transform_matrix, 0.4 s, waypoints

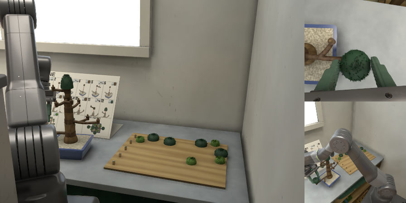R 551 208 133, -35 -3 -94, -8 100 -1, 52. Base. Camera -518 -308 555, 95 5 -29, 6 -100 2
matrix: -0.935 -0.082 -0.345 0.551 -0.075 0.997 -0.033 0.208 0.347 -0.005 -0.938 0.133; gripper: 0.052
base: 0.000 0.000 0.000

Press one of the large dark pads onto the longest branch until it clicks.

matrix: -0.936 -0.073 -0.346 0.541 -0.067 0.997 -0.028 0.216 0.347 -0.003 -0.938 0.116; gripper: 0.043
